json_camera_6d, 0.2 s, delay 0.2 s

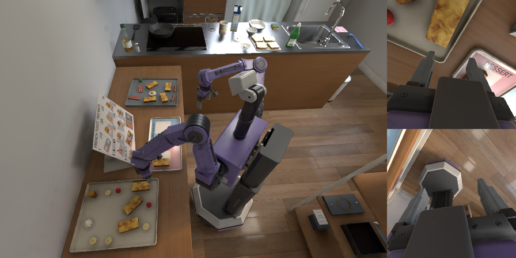R 66 -176 1207, -2 60 80, 57 -65 50, 94. L -251 256 1010, -2 59 81, -39 -75 54, 61. Base. Camera 1044, 2 -60 -80
{"right": {"position": [0.066, -0.176, 1.207], "rotation": [-0.820, -0.470, 0.326, 0.572, -0.650, 0.501], "gripper": 0.094}, "left": {"position": [-0.251, 0.256, 1.010], "rotation": [-0.922, 0.301, -0.244, -0.387, -0.749, 0.538], "gripper": 0.061}, "base": [0.000, 0.000, 0.000]}

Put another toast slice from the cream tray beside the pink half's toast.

{"right": {"position": [0.066, -0.176, 1.207], "rotation": [-0.820, -0.470, 0.327, 0.572, -0.650, 0.501], "gripper": 0.094}, "left": {"position": [-0.303, 0.341, 0.949], "rotation": [-0.747, 0.522, -0.411, -0.664, -0.610, 0.433], "gripper": 0.061}, "base": [0.000, 0.000, 0.000]}
